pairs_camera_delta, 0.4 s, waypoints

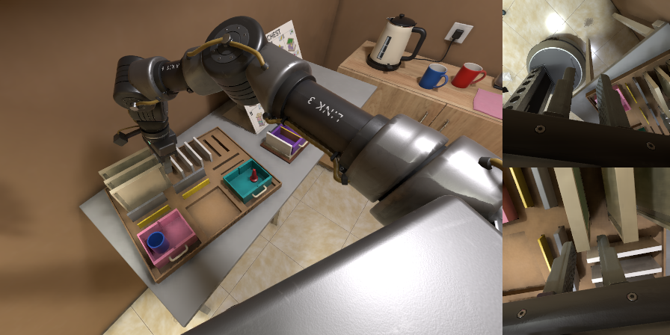R -258 -5 677, -10 67 73, -66 -59 46, 26. L -496 116 284, 0 61 80, 9 -79 60, 26. Base. Camera 643, 0 -61 -79

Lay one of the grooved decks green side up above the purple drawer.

R: position x=+0 y=+1 z=+1 grip=-18 | L: position x=+0 y=+0 z=+0 | base forward=+0 left=+0 turn_left=+0.0
